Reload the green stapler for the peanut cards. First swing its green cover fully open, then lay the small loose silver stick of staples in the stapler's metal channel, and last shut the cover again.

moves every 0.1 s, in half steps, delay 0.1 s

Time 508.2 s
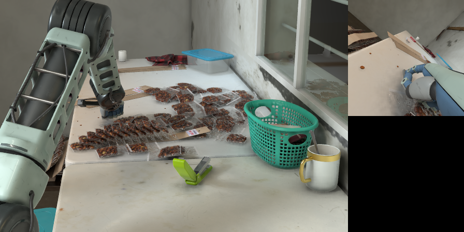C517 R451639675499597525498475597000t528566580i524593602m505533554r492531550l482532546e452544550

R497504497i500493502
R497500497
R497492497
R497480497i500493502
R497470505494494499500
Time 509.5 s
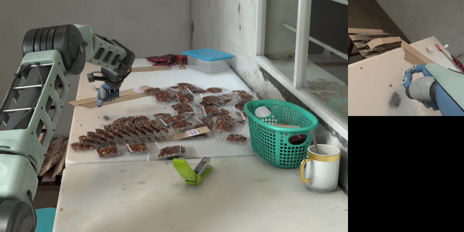C517 R448630688500600500464500593000t528566580i525592602m505533554r492531550l482532546e436562566

hold
R498498499
Rt499498502i499500501
Rt498486514i496500501m500501502
Rt494464525i492498502m500501504r500500501l500500501
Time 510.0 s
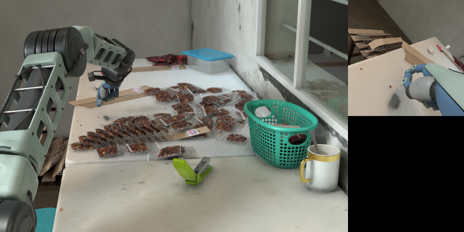C517 R448630688500600500464500593000t527564581i524593602m505533554r492531550l482532546e436562566

Rt490437522i492497501m500502507r500501503l500501502
Rt488442510i493497501r500502505l501500502
Rt490459499m500502504l501501503
Rt494480496m500502502r500501503
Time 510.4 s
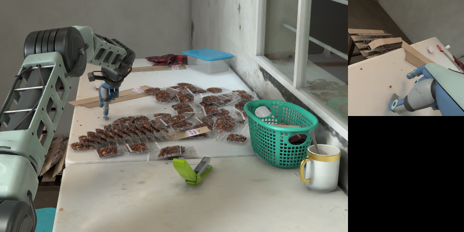C517 R448630688500600500464500593048t517503606i514590604m505535560r492533553l482532548e436562566

Ri499499500l500501502
hold
Rt500508499i499492501
R500498498t500514496i499487495
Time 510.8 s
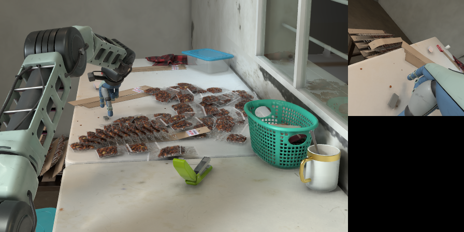C517 R448630688500600500464500593060t513490603i513588604m505537562r492533555l482533550e436562566

Rt500516489i500484488
R500500498t500512488i501488487
R500502498500498500500t501510491i501491492
R500504498t500503499i500498500
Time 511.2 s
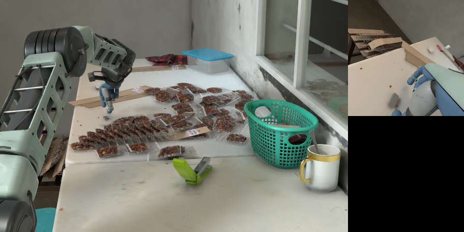C517 R448631688500600500464500593031t513509593i513569592m505537562r492533555l482533550e436562566

R498502499t501512497i502488496m500500498r500501498l500500498
R497502497t500505499i501496499m501500500r500501500l501500500
R497502497t501514495i502488495m500500499r500500499l500500499
R500502498500498500500t500497500i499504502m500500501r500500501l500500501
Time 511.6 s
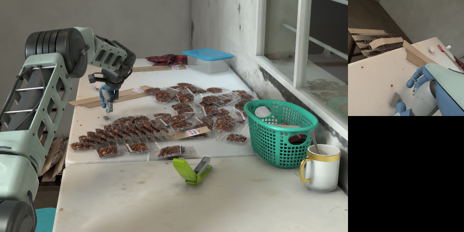C517 R448632688500600500463500593018t514518590i514560590m505537561r492534555l482533549e436562566

R500502498i499505502
R500504498
R498504499
R500506498
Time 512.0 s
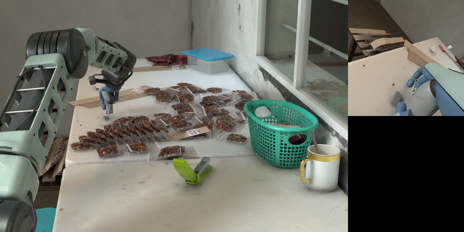C517 R448633688500600500462500593022t514516590i514563591m505537562r492534555l482533550e437563566

R500510498
R500516498
R498516499
R498514499
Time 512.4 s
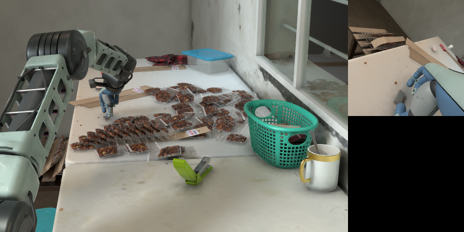C517 R448637688500600500462500593022t514515590i513563592m505537562r492534555l482533550e437564567

R500512498
R500510498
R500506498
R500506498
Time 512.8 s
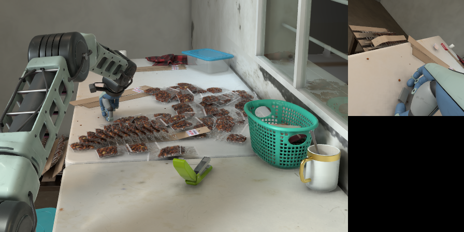C517 R448639688500600500462500593022t514515590i514563591m505537562r492534555l482533550e437564567

R500506498
Ri500501501
hold
Ri500501502
hold
Rt501508501i501493502
R499504494t501511500i501489501
R499504494t501510500
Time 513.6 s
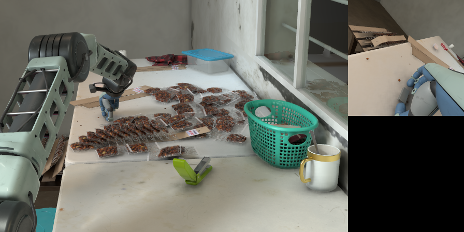C517 R448639688500600500462500593017t514519591i514560591m505537562r492534555l482533550e437564567

Rt500500499i500500499
Rt500500499i500500499m500500497r500500497l501500498
hold
Rt500502500i500497500l501500498
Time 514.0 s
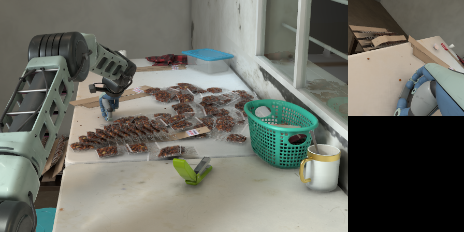C517 R448639688500600500462500593012t514522589i515556590m505537560r492534554l482533549e437564567

Rt500503500m500500497r500500498l500500498
hold
Ri500497500m500500497r500500498l500500498
hold
